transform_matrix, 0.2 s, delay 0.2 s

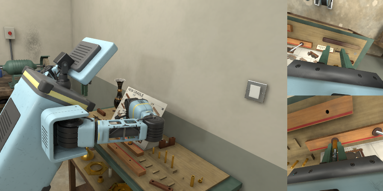R 486 -68 857, 1 0 -100, 3 100 0, 15. L 362 300 1038, 0 -1 -100, -1 100 -1, 32. Base. Camera -189 -1001 1487, 60 74 -30, 79 -61 7
right matrix: -1.000 0.027 0.007 0.486 0.027 1.000 -0.001 -0.068 -0.007 -0.001 -1.000 0.857; gripper: 0.015
left matrix: -1.000 -0.008 0.001 0.362 -0.008 1.000 -0.012 0.300 0.000 -0.012 -1.000 1.038; gripper: 0.032
base: 0.000 0.000 0.000

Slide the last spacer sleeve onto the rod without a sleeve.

right matrix: -1.000 0.027 0.007 0.486 0.027 1.000 -0.001 -0.068 -0.007 -0.001 -1.000 0.863; gripper: 0.028
left matrix: -1.000 -0.008 0.001 0.362 -0.008 1.000 -0.012 0.301 0.000 -0.012 -1.000 1.038
